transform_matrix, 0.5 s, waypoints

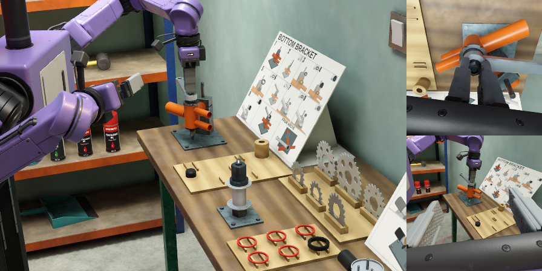R 363 -306 1214, 16 99 -7, 95 -13 29, 94. L 443 213 1039, 0 0 -100, -24 97 0, 16. Camera 697 -1582 1645, -11 92 -38, 99 11 -4
right matrix: -0.275 0.949 0.155 0.363 0.111 -0.129 0.985 -0.306 0.955 0.288 -0.070 1.214; gripper: 0.094
left matrix: -0.970 -0.244 -0.001 0.443 -0.244 0.970 0.000 0.213 0.001 0.000 -1.000 1.039; gripper: 0.016

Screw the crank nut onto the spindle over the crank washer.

right matrix: -0.275 0.949 0.156 0.363 0.111 -0.130 0.985 -0.306 0.955 0.288 -0.070 1.214
left matrix: -0.979 -0.206 0.000 0.442 -0.206 0.979 -0.001 0.213 0.000 0.000 -1.000 1.039; gripper: 0.026
